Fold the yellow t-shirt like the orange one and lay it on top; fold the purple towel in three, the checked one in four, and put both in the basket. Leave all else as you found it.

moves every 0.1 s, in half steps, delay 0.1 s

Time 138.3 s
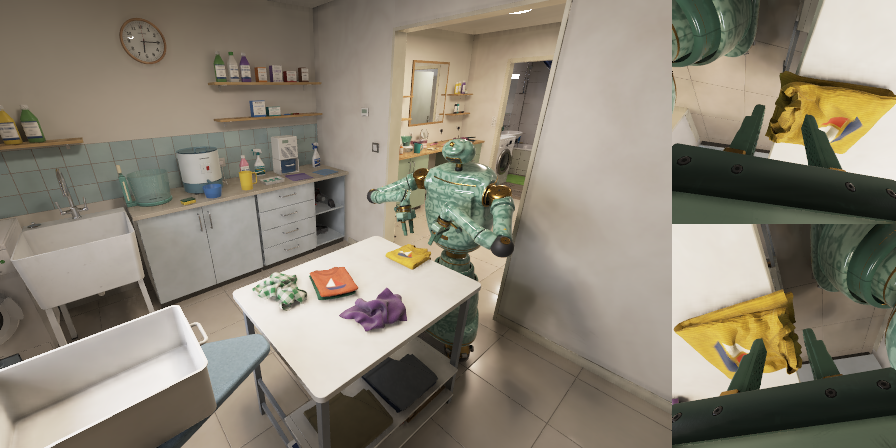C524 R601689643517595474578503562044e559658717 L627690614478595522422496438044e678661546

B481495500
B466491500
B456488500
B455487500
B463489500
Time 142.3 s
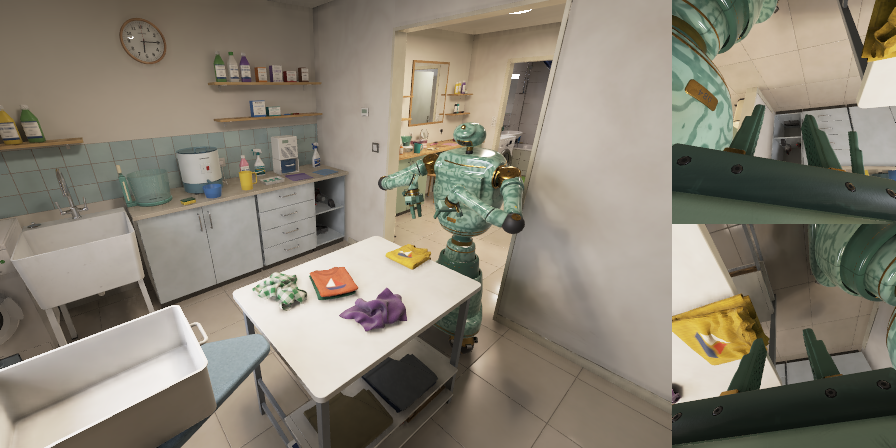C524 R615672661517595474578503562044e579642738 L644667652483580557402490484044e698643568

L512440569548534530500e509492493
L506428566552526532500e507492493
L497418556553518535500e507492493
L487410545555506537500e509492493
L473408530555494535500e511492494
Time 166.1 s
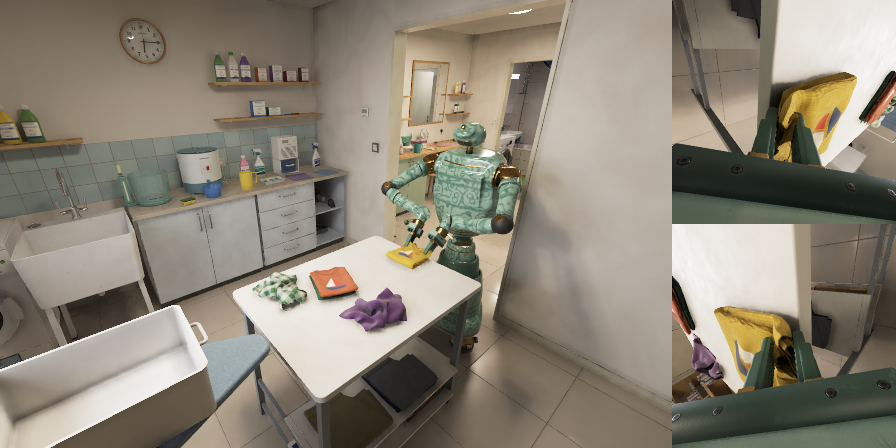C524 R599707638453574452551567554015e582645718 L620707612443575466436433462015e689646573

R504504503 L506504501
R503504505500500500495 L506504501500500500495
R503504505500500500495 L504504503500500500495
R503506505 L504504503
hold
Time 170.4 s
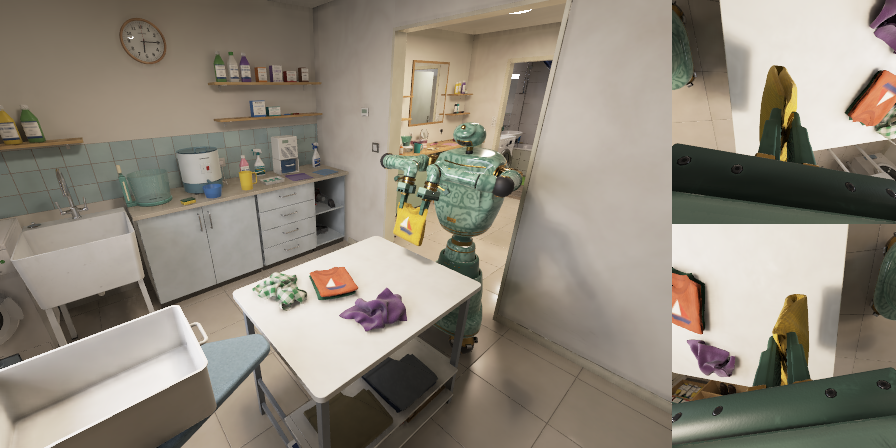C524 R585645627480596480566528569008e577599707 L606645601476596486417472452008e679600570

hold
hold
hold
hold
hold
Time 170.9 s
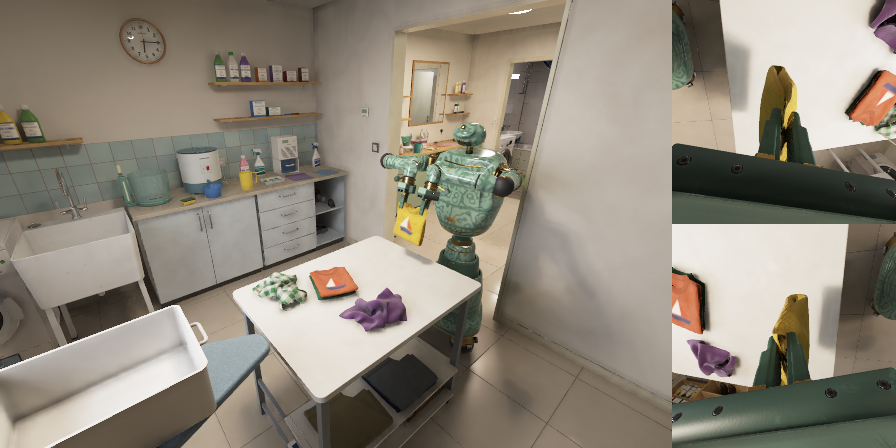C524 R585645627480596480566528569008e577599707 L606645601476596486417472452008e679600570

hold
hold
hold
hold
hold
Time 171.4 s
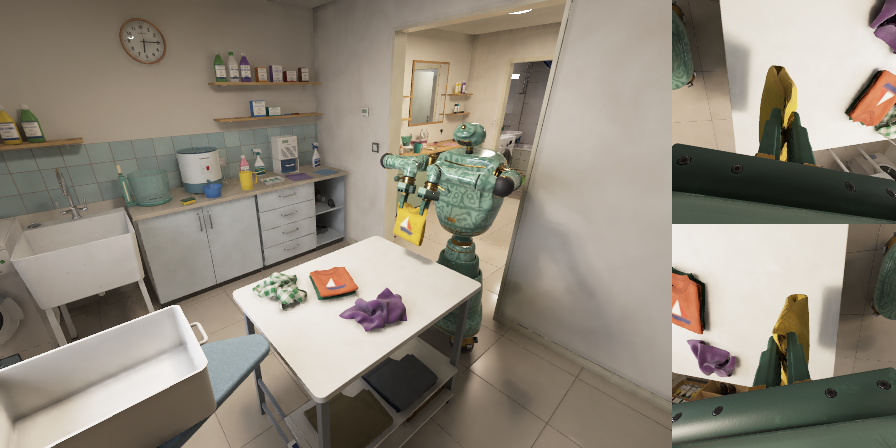C524 R585645627480596480566528569008e577599707 L606645601476596486417472452008e679600570

hold
hold
hold
hold
hold
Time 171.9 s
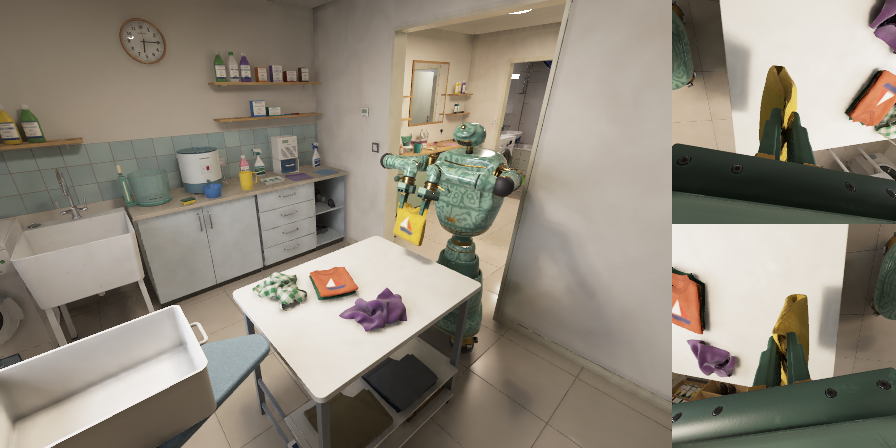C524 R585645627480596480566528569008e577599707 L606645601476596486417472452008e679600570

hold
hold
hold
hold
hold
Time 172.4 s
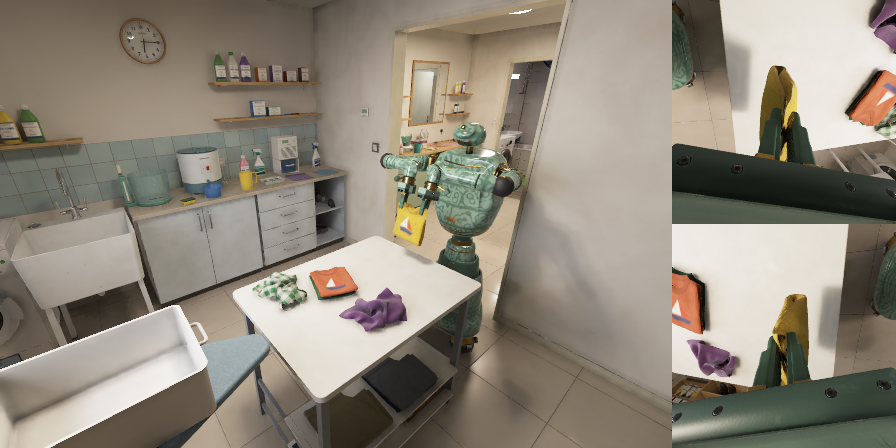C524 R585645627480596480566528569008e577599707 L606645601476596486417472452008e679600570

hold
hold
hold
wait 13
B500497500
B500490500
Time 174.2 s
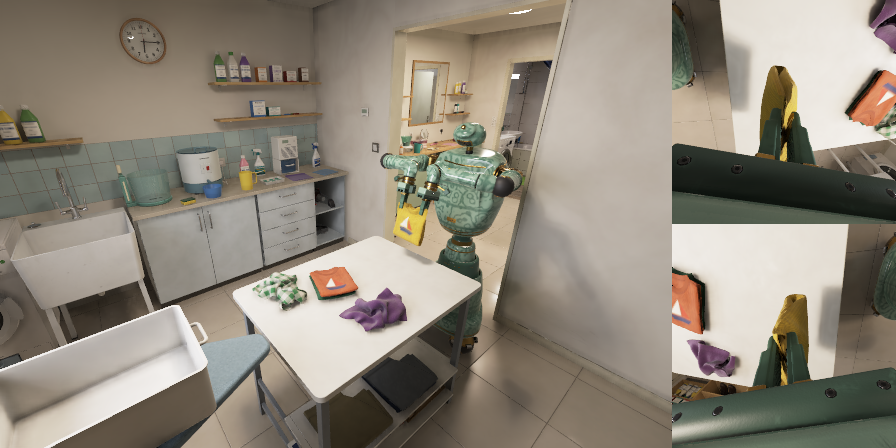C524 R585645627480596480566528569008e577599707 L606645601476596486417472452008e679600570

B500480501
B500470502
B501461502
B501454502
R498500502500500498500 B501448502
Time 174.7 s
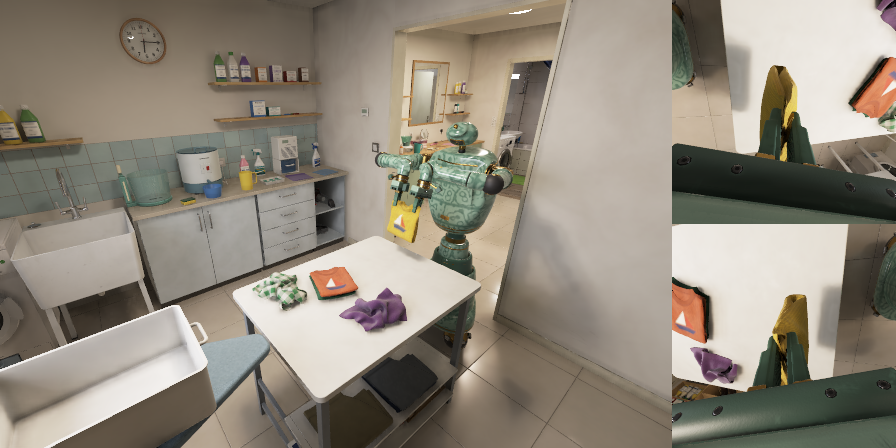C524 R577645638480596480566528570008e569599716 L598645611476596486417472451008e672600580

B501443503
B501440503
R499498504 B501438503
B501438503
B501440503
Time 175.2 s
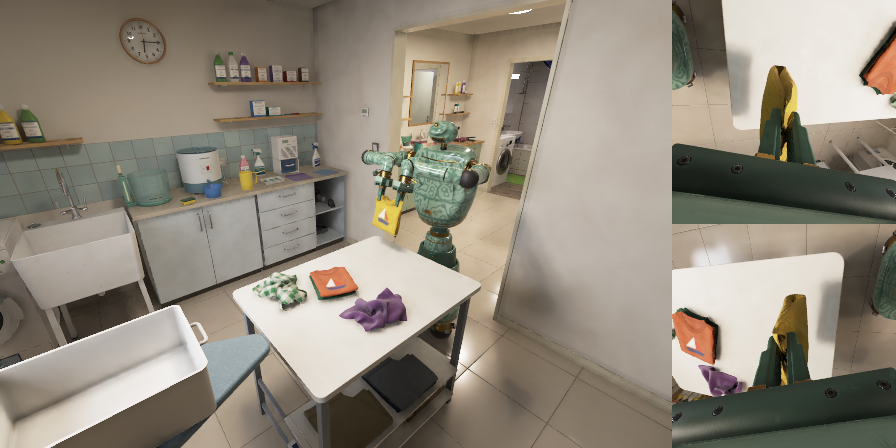C524 R558645661481596480566528570008e551599738 L580645635476596486418472451008e655600603

B500442503
B500447502
B501453502
B501461502
B500469502
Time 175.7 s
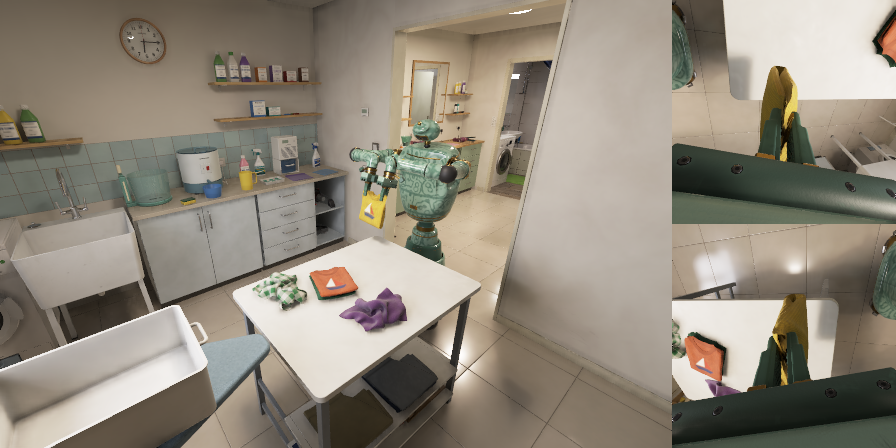C524 R542645682481596480565528571008e533599760 L563645656477596485418472450008e638600626

B500479501
B500489500
B500495502
B501494506
B502488514
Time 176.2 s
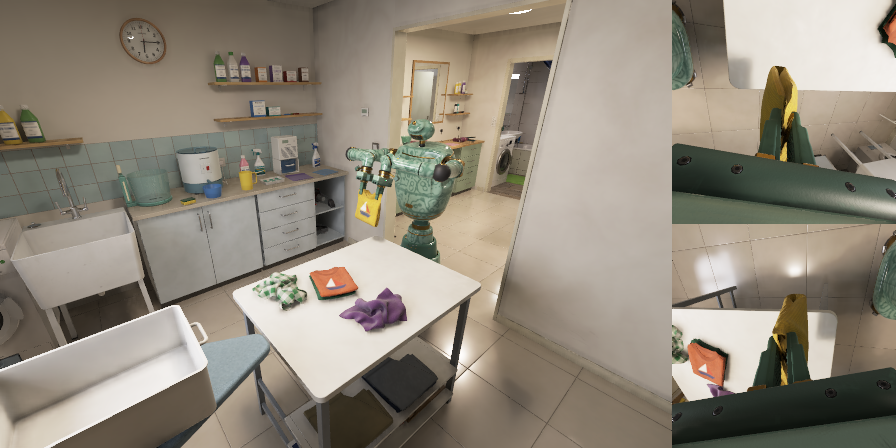C524 R537645687481596480565528571008e527599767 L559645662477596485418472449008e633600633

B503481522
B504474529
B506467536
B507461543
B508456550
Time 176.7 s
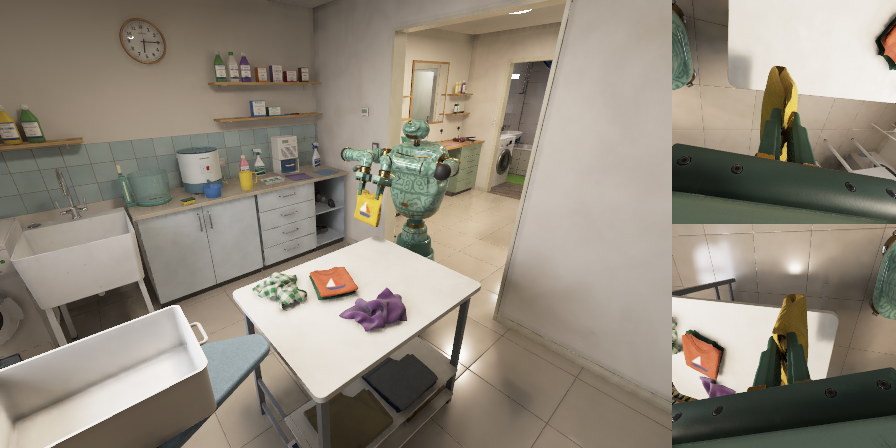C524 R535645685483596478557528577008e518599764 L559645661478596483424472442008e635600640

B509451555
B510446560
B511442565
B513438570
B514435573
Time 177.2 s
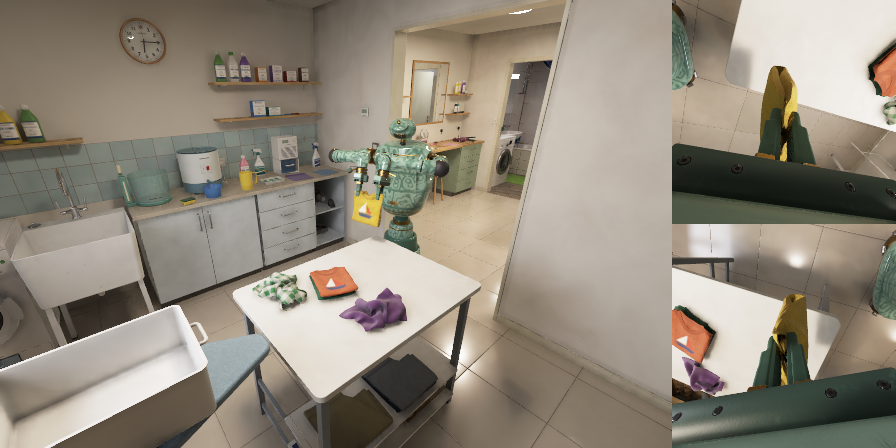C524 R532645680488596475542528587008e498599753 L560645662482596479436472428008e638600656

R500500500 B514433575
B514431578
B515429581
B515429581
B516428581
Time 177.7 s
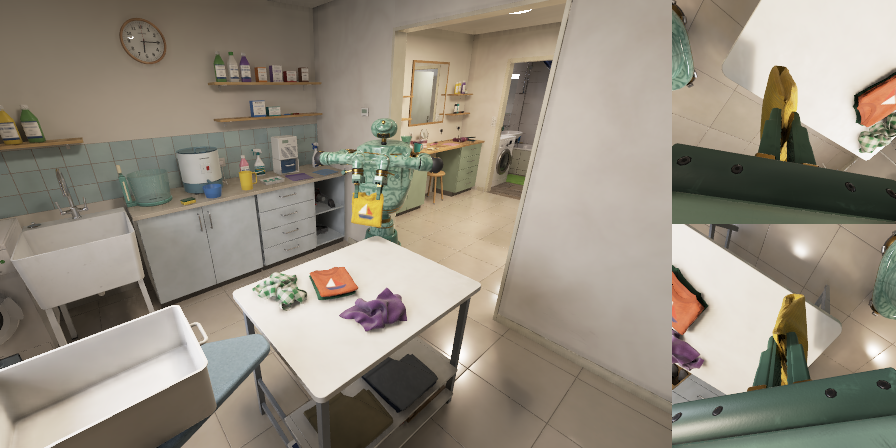C524 R528645671496596473513528595008e476599733 L560645662489596475461472412008e637600678

B515429580
B515430578
B514433575
B514435573
B512438570
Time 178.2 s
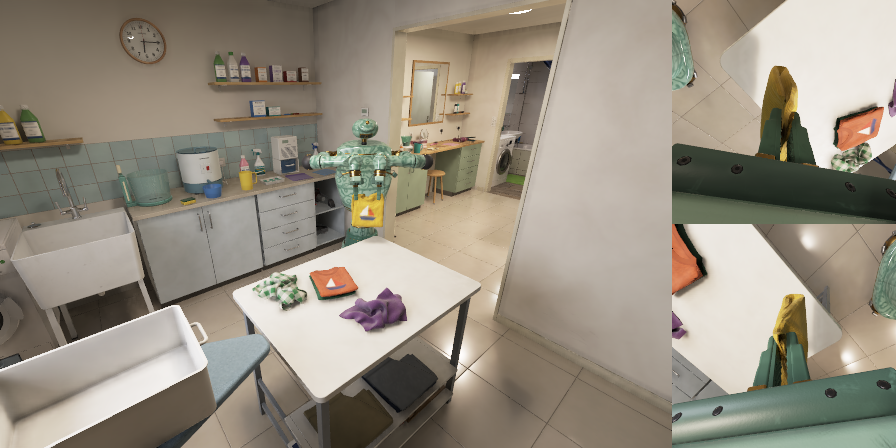C524 R527645662504596473486528595008e460599706 L560645662497596473487473405008e630600699

B511441567
B510446561
B510451556
B509456550
B507461544
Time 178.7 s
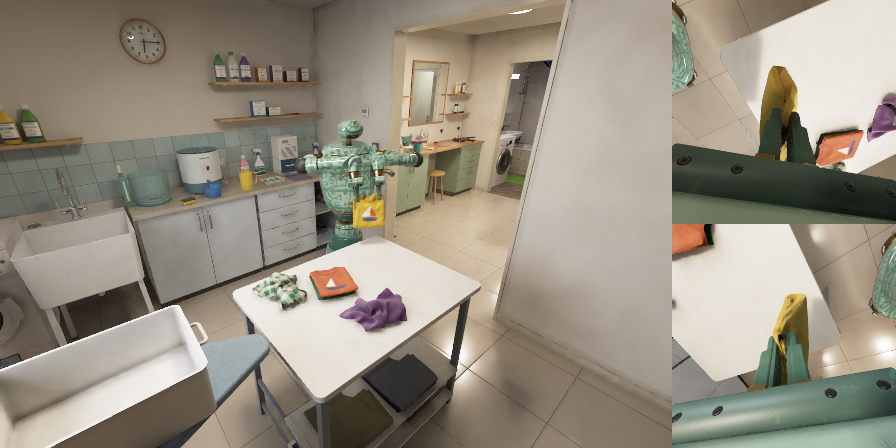C524 R528645654510596474465528590008e453599682 L561645662503596473509473404008e620600715

B505467537
B504473529
B503480522
B502487515
B501493508
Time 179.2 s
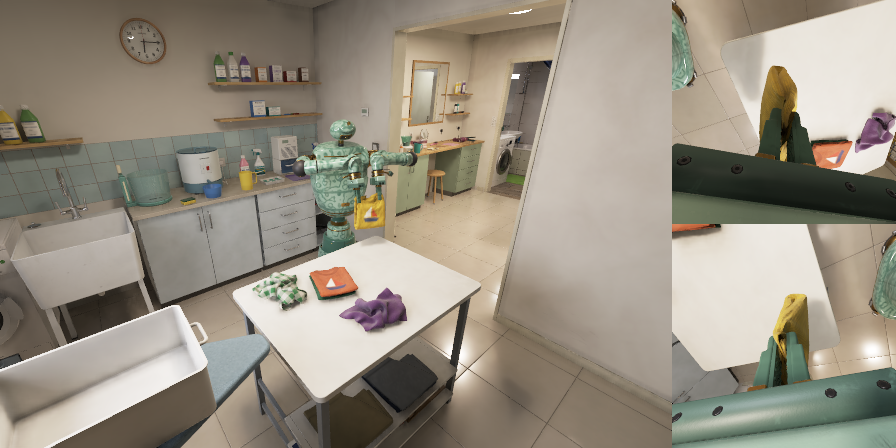C524 R529645651513596476455527585008e451599668 L561645662506596473520473406008e613600722

B501496502
L502498502 B503495499
B506491499
B509486500
B511481500
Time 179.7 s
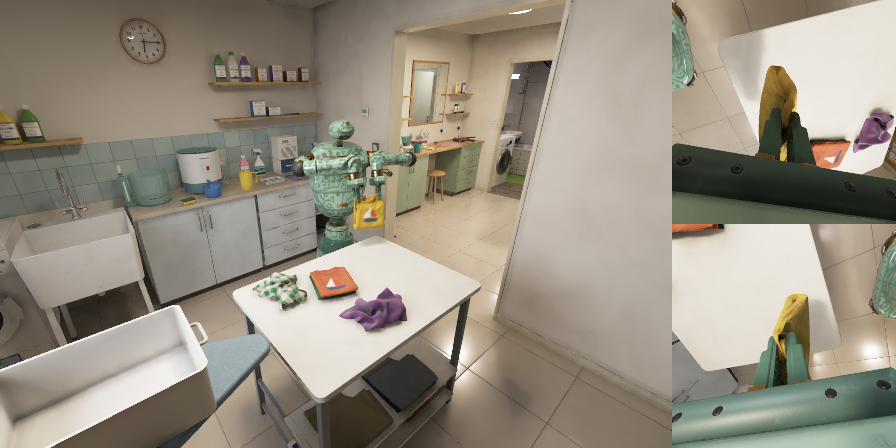C524 R528645648513596476454528585008e449599665 L559645660506596473521472406008e611600721

B513476500
B515472500
B518469500
B520466500
B521463500
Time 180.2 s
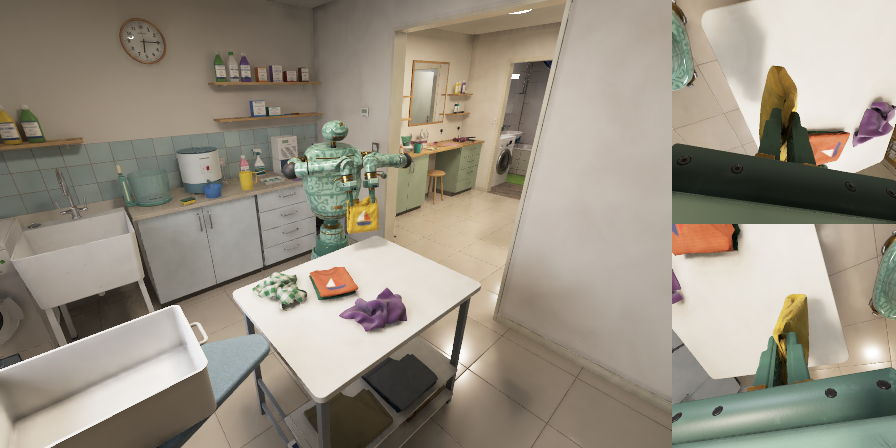C524 R517645636513596476454528585008e440599654 L548645648506596473520473406008e601600710

B522460500
B523458500
B524458500
B525458500
B525458500
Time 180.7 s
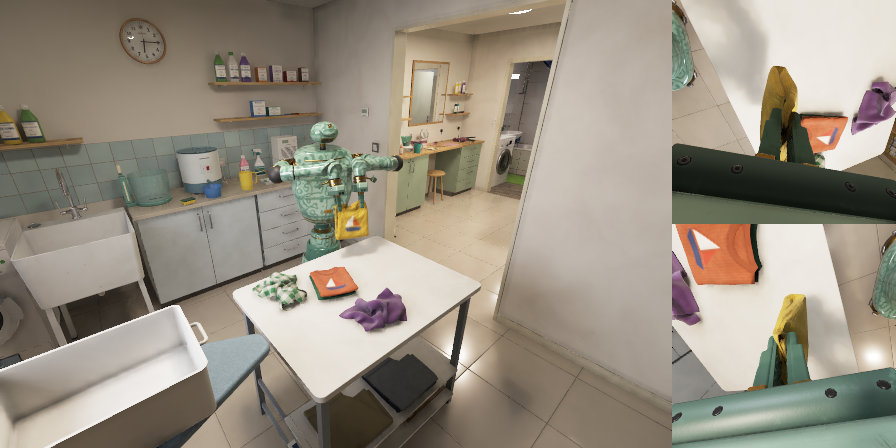C524 R500645618513596476454528585008e424599636 L532645630506596473520473406008e585600692

B524457500
B523458500
B522460500
B522462500
B520465501
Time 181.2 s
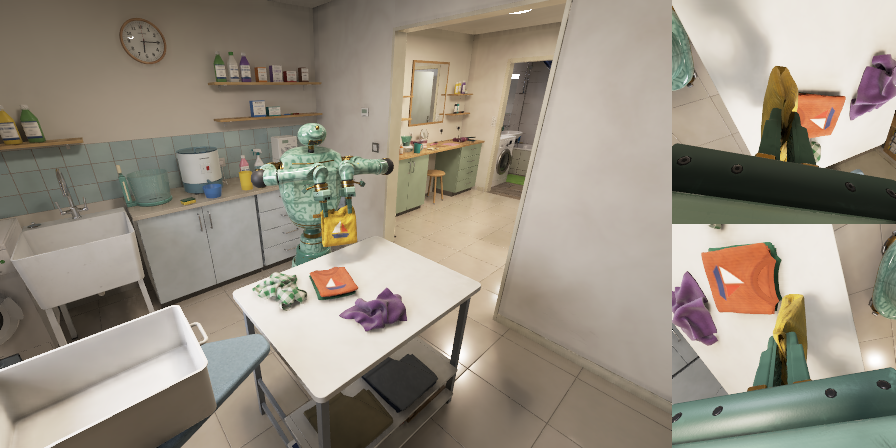C524 R485645601513596476455528585008e407599617 L517645613506596473520473406008e568600673

B518468500
B516471500
B514475500
B512480500
B510484500
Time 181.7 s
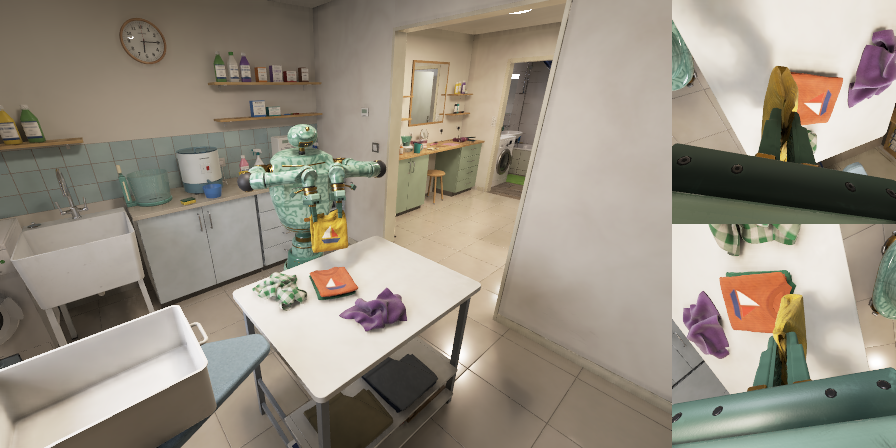C524 R472645586513596476454527585008e395599603 L504645598506596473521473406008e556600659

B507488500
B503493500
hold
hold
hold
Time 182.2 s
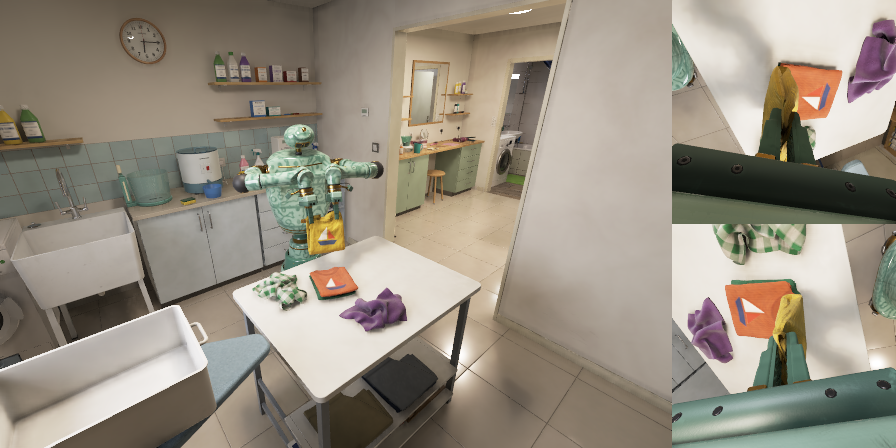C524 R469645583513596476454528585008e391599599 L500645594506596473521473406008e552600655

hold
hold
hold
hold
hold
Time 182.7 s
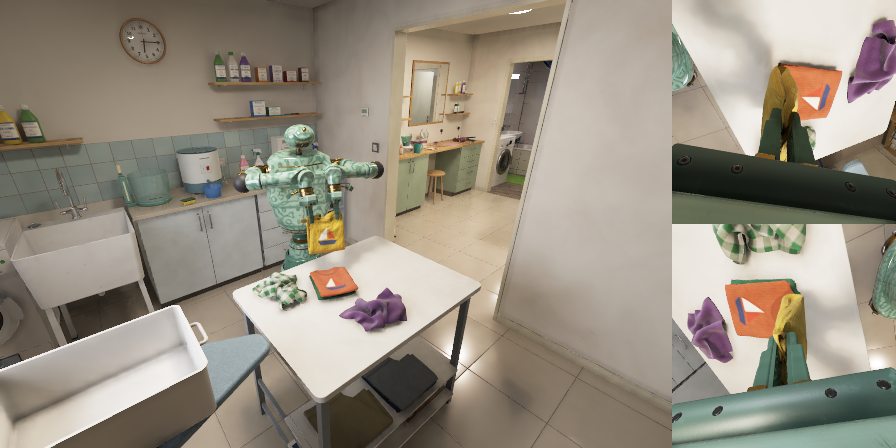C524 R469645583513596476454528585008e391599599 L501645594506596473521473406008e552600655

hold
hold
hold
hold
hold
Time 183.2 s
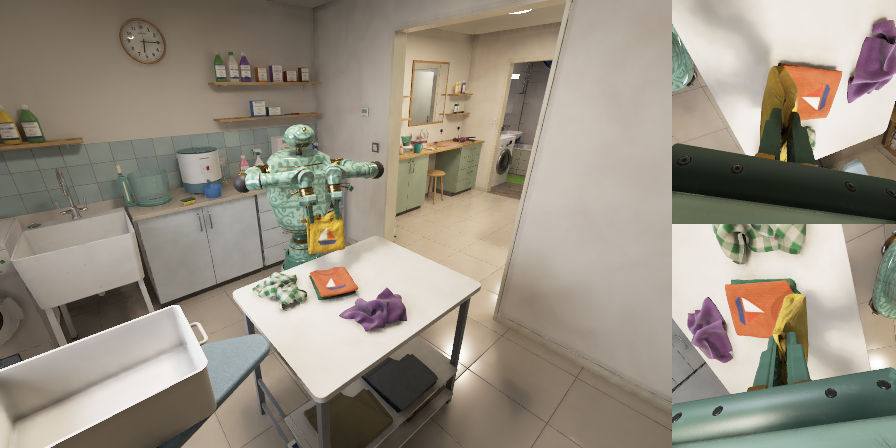C524 R469645583513596476454528585008e391599599 L501645594506596473521473406008e552600655

hold
hold
hold
hold
hold
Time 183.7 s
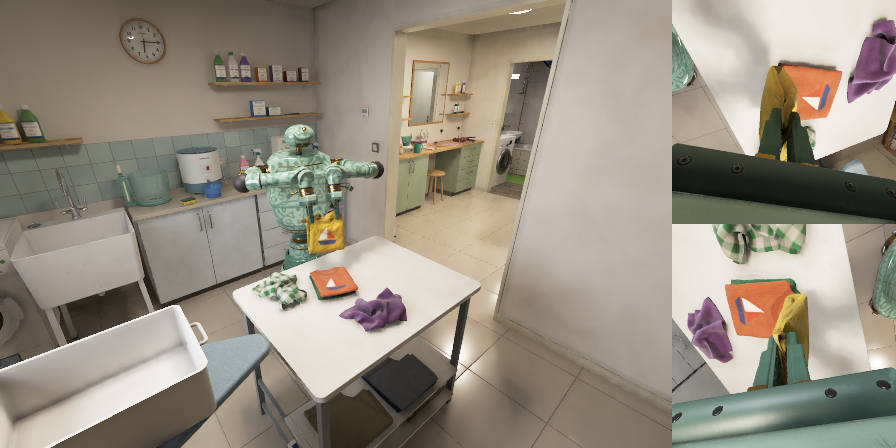C524 R469645583513596476454528585008e391599599 L501645594506596473521473406008e552600655

hold
hold
hold
hold
hold
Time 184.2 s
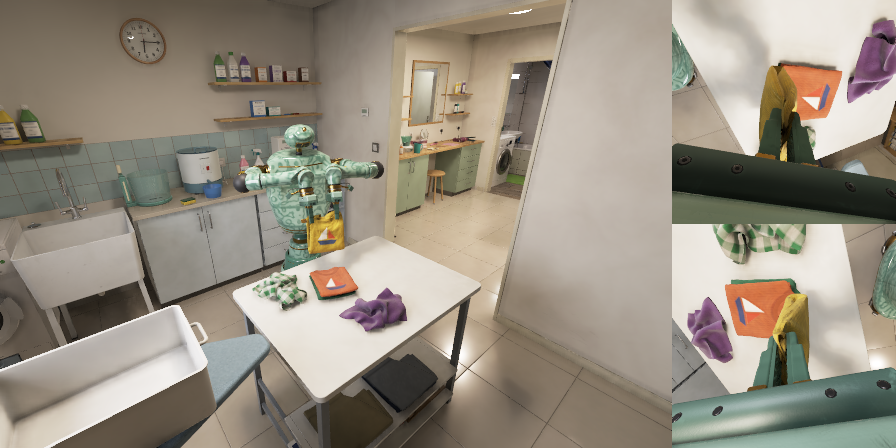C524 R469645583513596476454527585008e391599599 L501645594506596473521473406008e552600655

hold
hold
hold
hold
R501498496 L501498496
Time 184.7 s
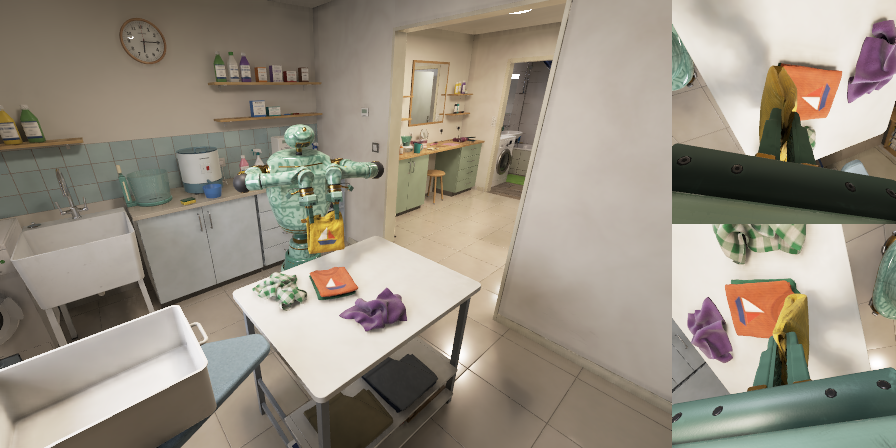C524 R469645583513596476454527585008e391599599 L501645594506596473521473406008e552600655

R506500475496500497500 L506500475496500499500
R512500451492500497500 L514500450490500498500
R516502438489500494500 L518502436488500498500
R516500434489500494500 L518500434486500496500
R516498436489500494500 L516500434486500496500
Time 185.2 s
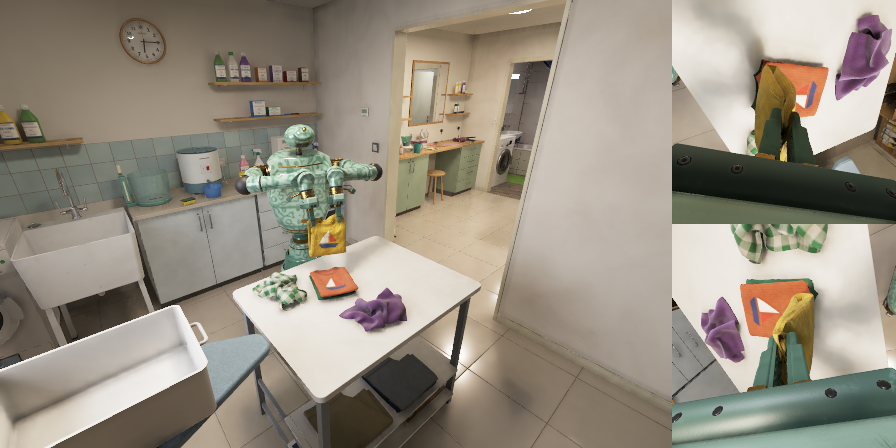C524 R472646572516594471456533583008e392602599 L503646584507595468520468408008e550602653

R516500436489500494500 L516498434486500498500
R516500436487500494500 L518500434486500498500
R516500436489500494500 L518500434486502498500
R516498436489500494500 L518498434486502496500
R516498434487500494500 L518500434486500496500
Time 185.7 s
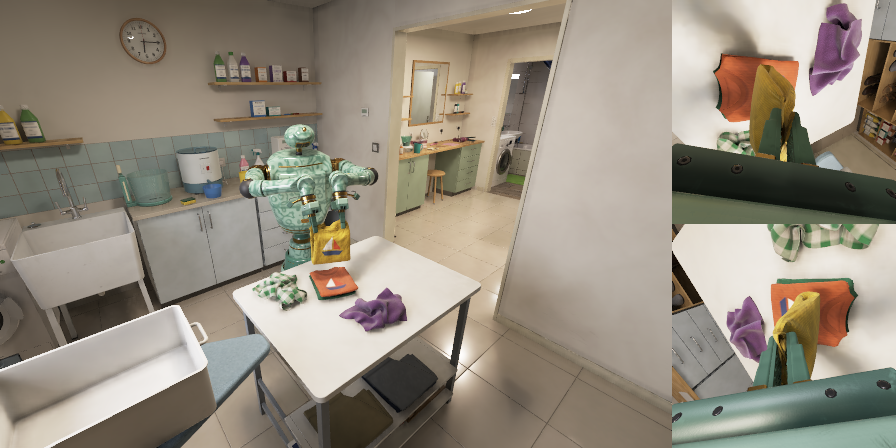C524 R476646555519591463458542580008e397606599 L508646566508591458518458411008e544607648

R518506436485500494500 L520506436485500496500
R520514438485500492500 L522514439482500497500
R521518441483500491500 L521518441482500497500
R523518441483500491500 L522520439483500495500
R522518439483500491500 L522520439483498495500
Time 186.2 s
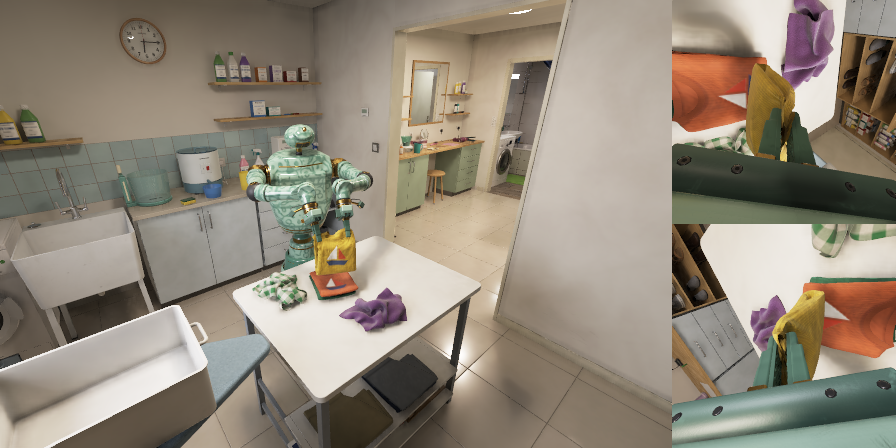C524 R481649538525584452461554575008e404611600 L513650550510585448517447417008e536611645

R519520442485498492500 L521518445483500495500
R514520464487498494500 L513520466486500496500
R506520489 L506520487490500498500
R500520500494500497500 L500520498494500499500
R500522500494500497500 L500522502496500499500
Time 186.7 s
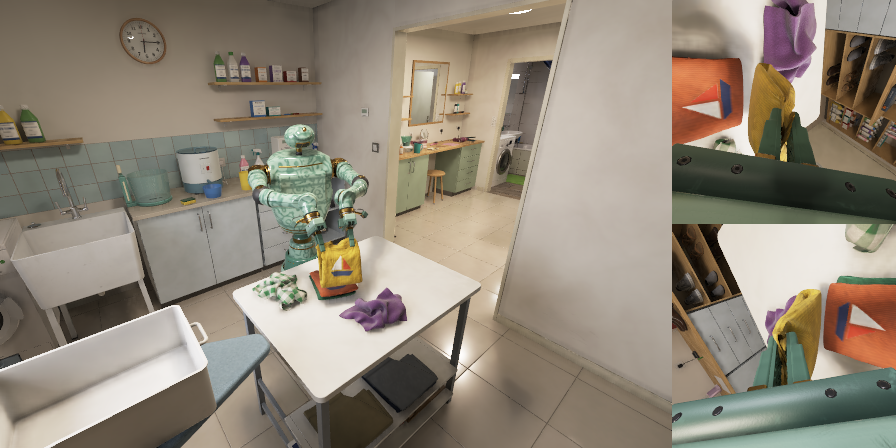C524 R485655529529579445464562570008e411615601 L516655540512578439516438423008e531616642

R500524500 L500524502496500499500
R500522502496500499500 L500522500496500499500
R500512502
L500502502
hold
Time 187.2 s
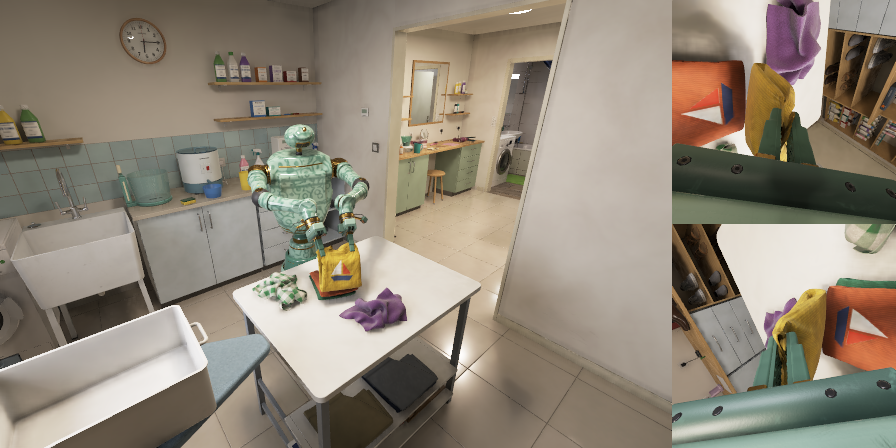C524 R485661529529577443464564568008e409619601 L516661540512577437515436425008e531619643

hold
hold
hold
hold
L500498500498500500500
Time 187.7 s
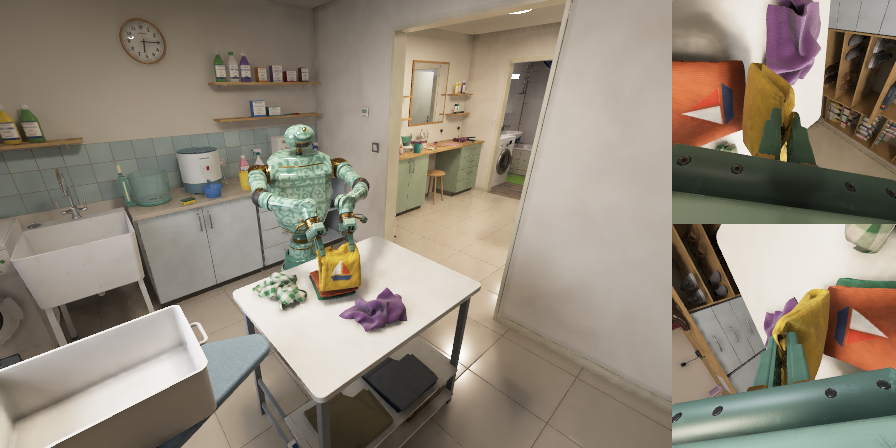C524 R485661529529577443464564568008e409619601 L516661540512577437515436425008e532619643

hold
hold
L500498502
hold
hold
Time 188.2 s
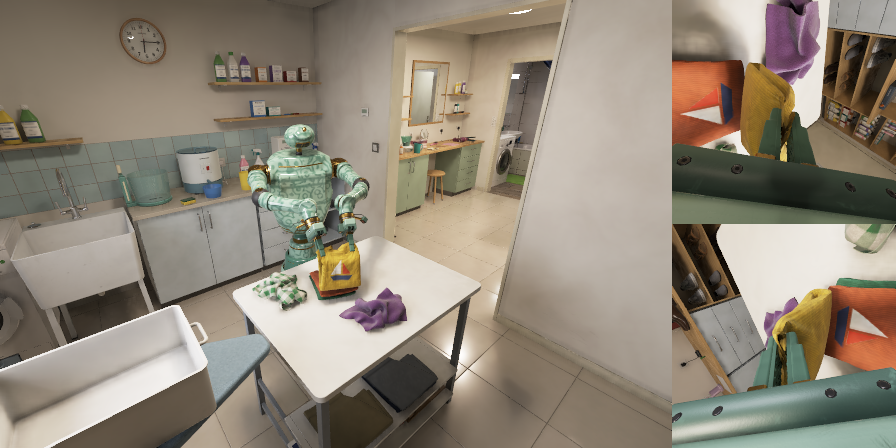C524 R485661529529577443464564568008e409619601 L516661540512577437515436425008e532619643

hold
hold
hold
hold
hold
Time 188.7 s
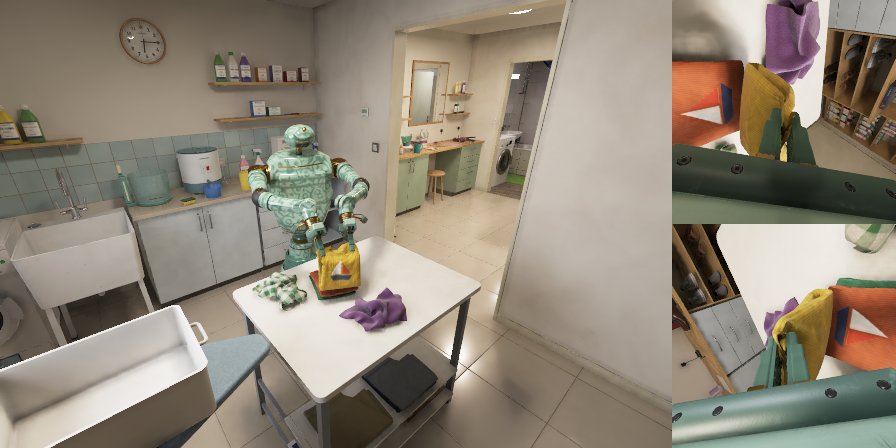C524 R485661529529577443464564568008e409619601 L516661540512577437515436425008e532619643

hold
R494500513498498500500 L494500515500496500500
R490502525498494500500 L489502531498494500500
R487504528500492500500 L486502538498492500500
R489506529500494500500 L486504536500494500500
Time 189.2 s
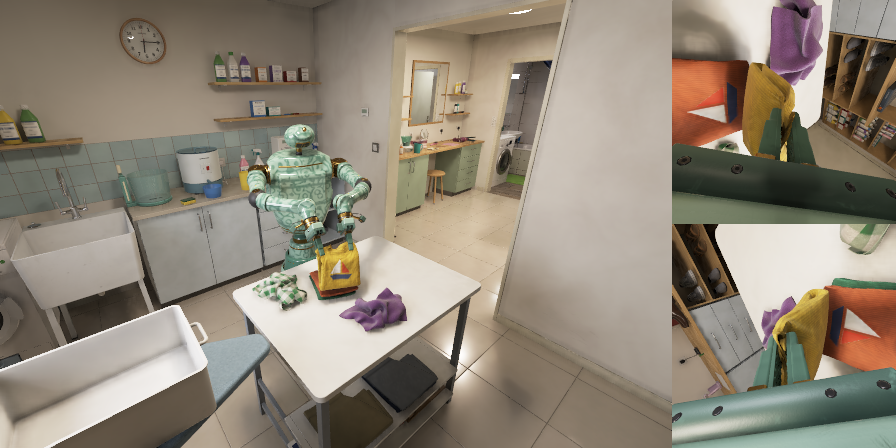C524 R483661532531576443463565567008e406619601 L515661544514576437517435426008e535620644

R495516521498496498500e474504496 L490516527500496500500
R496526515496498497500e478510499 L493526517496498499500
R493524519 L493524519e517510511
R489520529498500500500 L492518527
R489516533 L489514531498502500500
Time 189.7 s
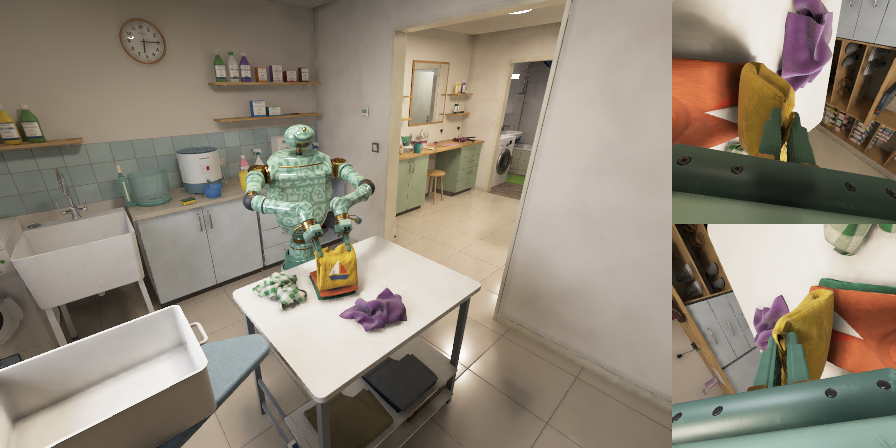C524 R482666537533575443462566565008e399622600 L513666550516575436519434427008e539623647

R489516533498502500500 L489516531
R489516531498502500500 L489518529498502500500
R489518531498502498500 L489518529498502500500
R489522529 L490520527
R489526529500502500500 L490524525500502500500
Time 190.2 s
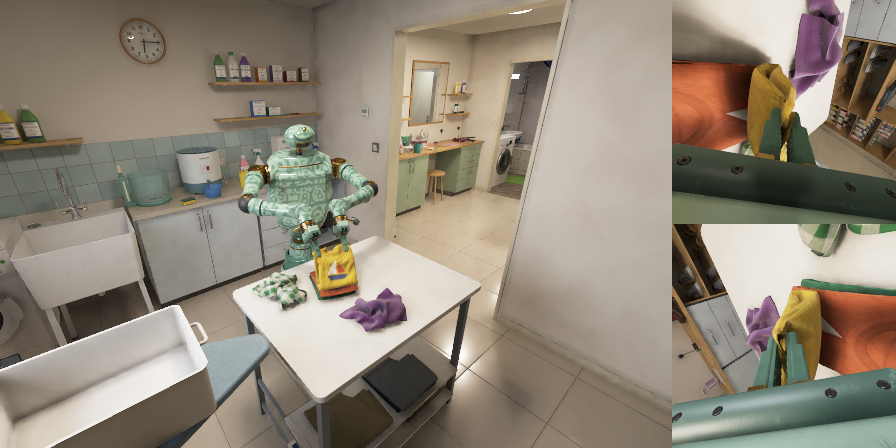C524 R479671546533574442464567565008e393625600 L510671558515574435517433428008e544625651

R489528529500504500500 L492528525500504500500
R490528527 L492528525
R490528527500502500500 L492528525500504500500
R490528527500502502500 L492528523
R492528525498504500500 L493528519498504500500
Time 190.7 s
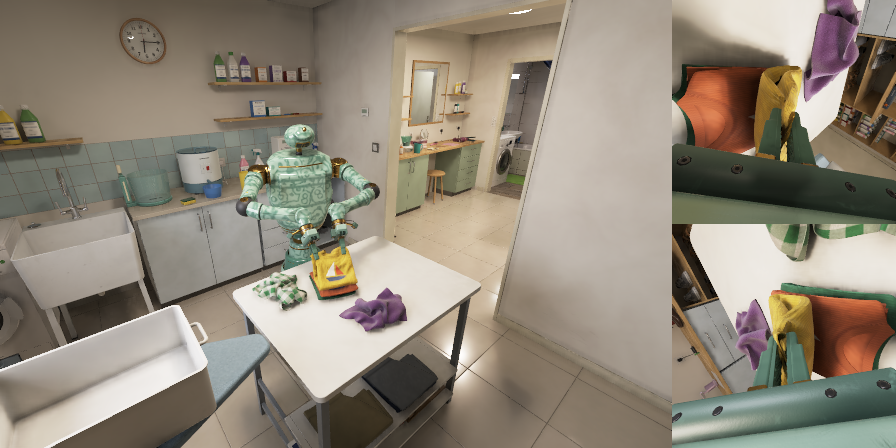C524 R476678553532574441465567566008e389630601 L508678564513575435515433427008e547630654

R493530521498504500500 L493528517
R493528519498504500500 L494528515498502500500
R493528519 L494528515498502500500
R493528519498502500500 L496528515498504500500
R493528519498502500500 L496528515496504499500
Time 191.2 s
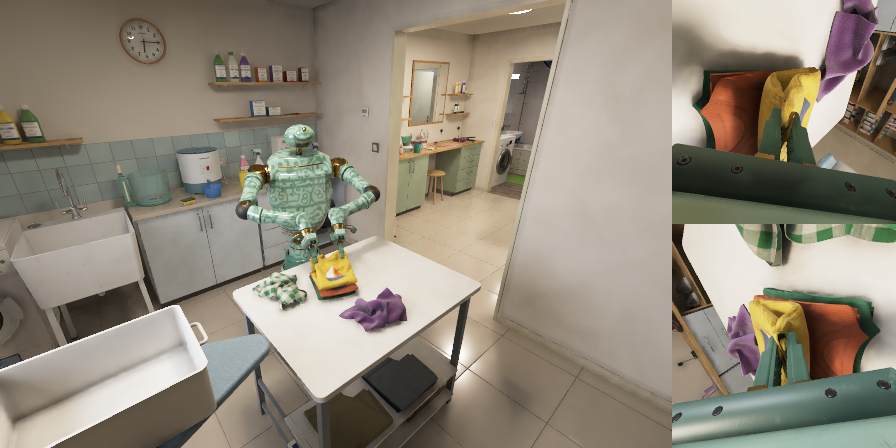C524 R474686558530574439468568566008e388635602 L506686569512574433513432428008e548634656

R493530517496504499500 L494530515e503512509
R494530515 L494528513498502500500
R494530515498502498500 L494530513498504500500
R494530515498502498500 L494530513496504499500
R494530513496502497500 L494530511496502499500
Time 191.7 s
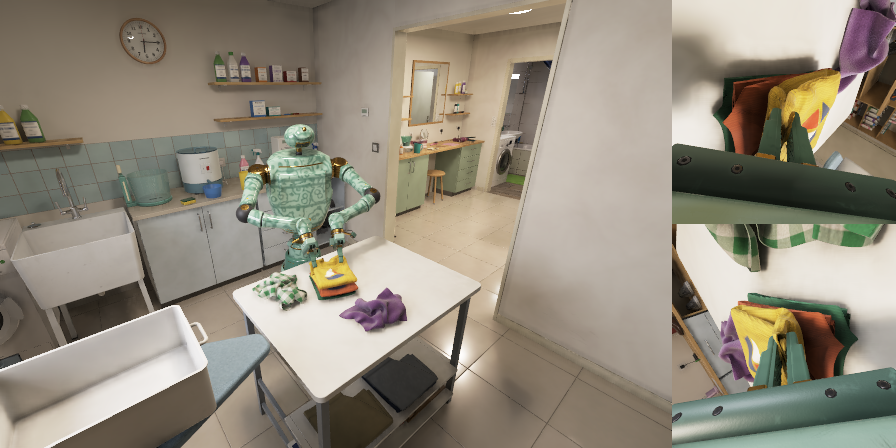C524 R473694562529572437470569566008e387640604 L505694572510572432511431428008e549638659

R496528510494500499500 L496528510496500499500
R497518506 L499518506
R499506504 L499508504
hold
hold
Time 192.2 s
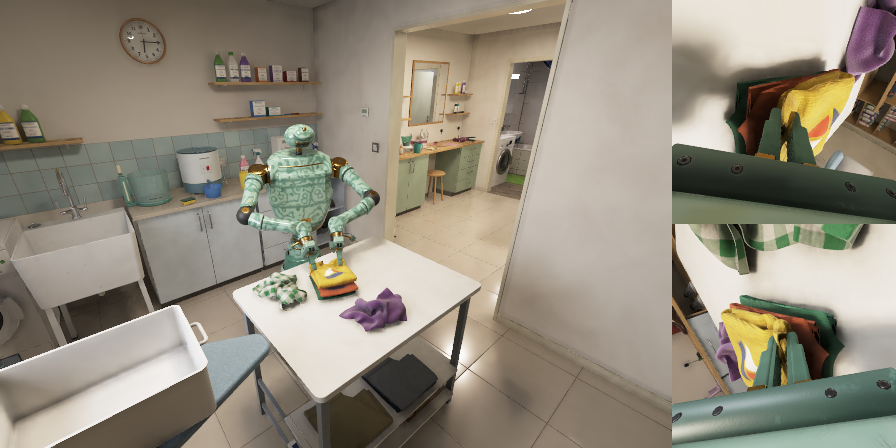C524 R472698564529570435471571564008e386643606 L504698574510570429510429431009e549642660

hold
R501482494504500501500e502482490 L503482494
R504460486506500501500e504468485 L506460487506500501500
R507446483506500503500 L507448481
R507444483504500503500 L507444481504500501500
R508446477504500503500 L508444477504498499500
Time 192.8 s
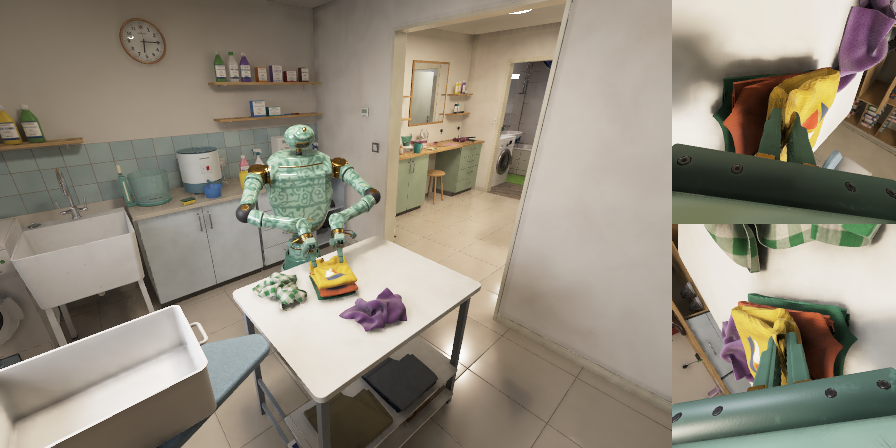C524 R473693562529572437471570566008e387639604 L505693572510572431511431429008e549638659

R511446469 L511444471
R511446467502498500500 L511448469
R513446470 L513446470500498500500
R513444470 L513446472
R511446467500498500500 L513448472502498500500
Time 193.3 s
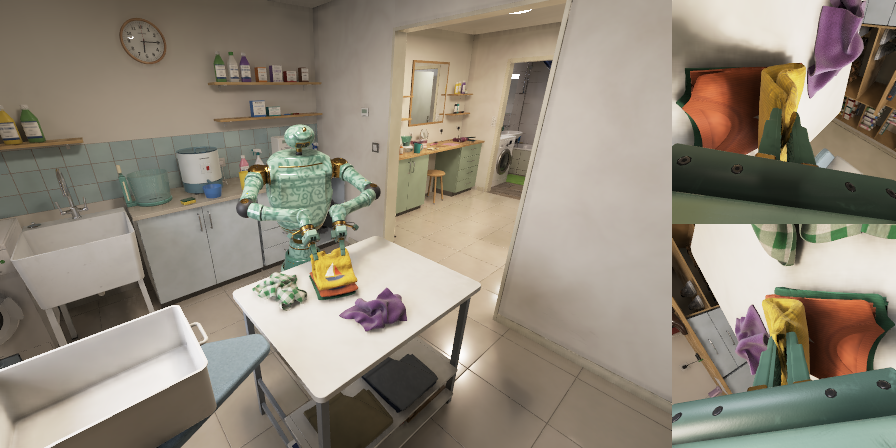C524 R476678554528574439469567567008e390631601 L508678564511574433511432427008e548630655

R511452467 L511452469502498500500
R511458467502498500500 L511456469
R513460468502496500500 L511460469500496500500
R513458466 L511460469500496500500e482470483
R512458465500496500500 L511462469500496500500
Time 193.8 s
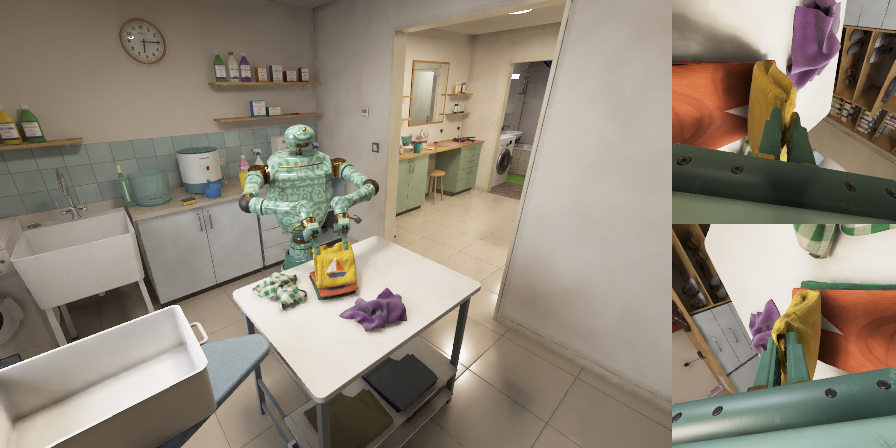C524 R479666545529575441467566568008e394624600 L511666556512575435513434426008e545623651

R511464467 L511462471500496500500
R511478471500498500500 L512478476
R508494473 L510494477500498500500
R508502475498498500500 L509504479500498500500
R508504477498496500500 L507506479500498500500
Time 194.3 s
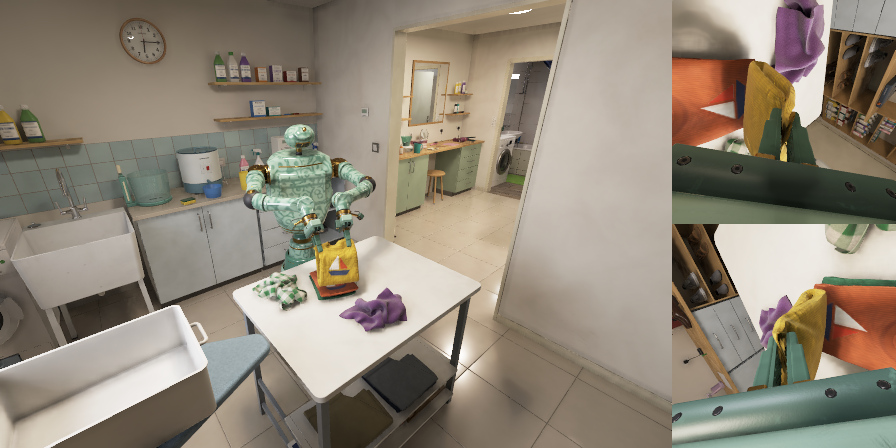C524 R482660537530576442465565567008e400620600 L514660548513575436515434426008e540618647

R502510486 L504512488
R500518498 L500518498
R499522504 L499520504
R499522506 L499520506
R494520513e490504498 L496520514
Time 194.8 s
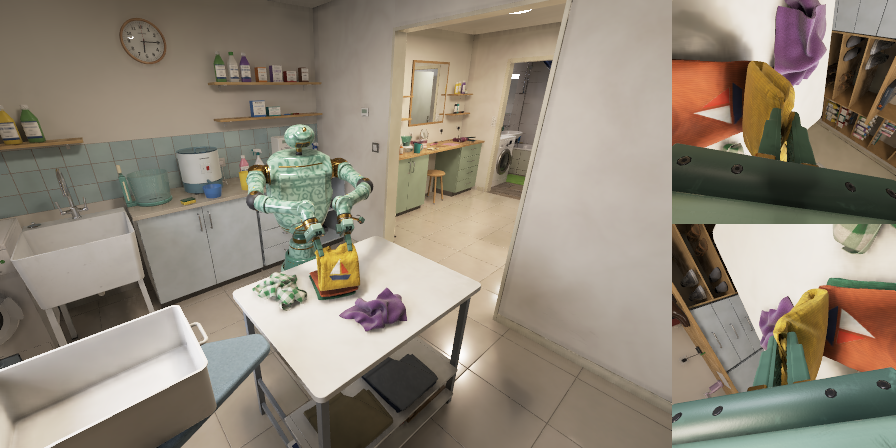C524 R483663534532575442464566566008e403622600 L514663545514576436516435426008e537620646

R490518523498502500500 L493520521498500500500
R489518529 L490518527
R489520529 L491516529498502500500
R489518529498502500500 L490516527498502500500
R489518529 L490518527498502500500
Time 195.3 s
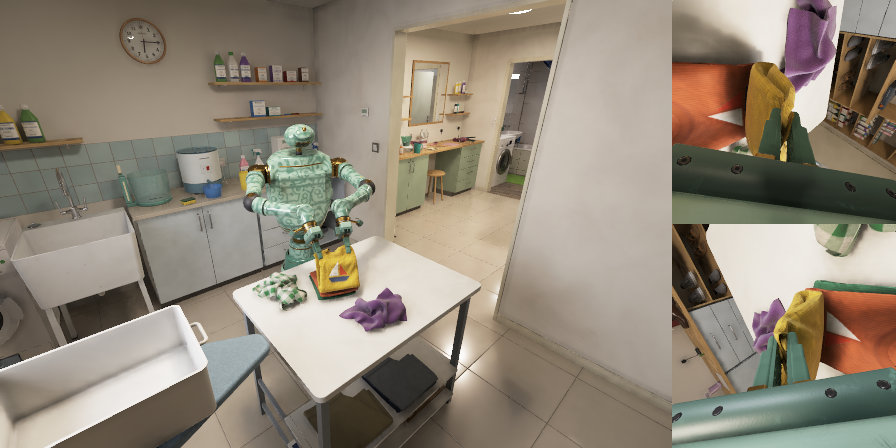C524 R481669538531575441465566566008e398624600 L513669550514575435516434427008e541623648

R491522529 L490522525
R490526527 L492526525
R490528525500502500500 L492528525500502500500
R492528527 L490526525
R492528527 L492526525
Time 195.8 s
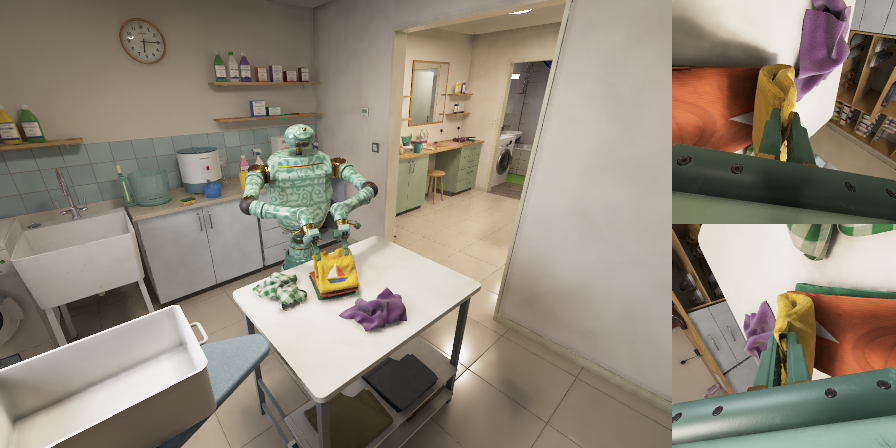C524 R479674545531574440466567566008e394628601 L511675556513574434515433427008e544627651

R490526525 L492528525500502500500
R490528523500502500500 L493528521
R493528519498502500500 L493528517498502500500
R495528519498502500500 L494528515
R495528519 L494528515
